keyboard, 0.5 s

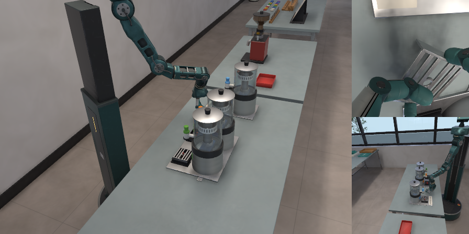R 117 963 1571, 16 96 -24, 53 -29 -79, 70, tips 0 19 124, 48 28 153, -47 27 153. Base. Camera 1008, -3 54 84, 100 5 0

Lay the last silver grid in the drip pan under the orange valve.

> a76 r30 s76 q15 x15
